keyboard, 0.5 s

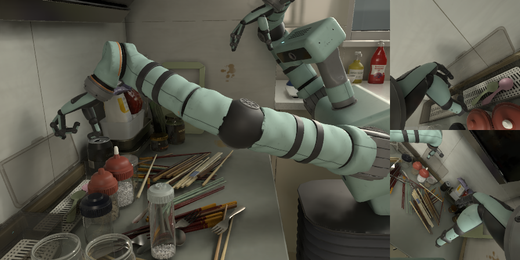R 156 56 947, 0 100 0, -99 0 14, 81, tips 13 -10 103, 18 89 104, 3 90 105. L -267 236 705, -5 100 -1, 98 6 17, 29, tips 12 -11 91, 13 -68 92, 6 -37 62. Camera 417, 0 29 96, 100 2 0

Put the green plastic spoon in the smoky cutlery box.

L> d36 r32 s5 thumb 1 0 0
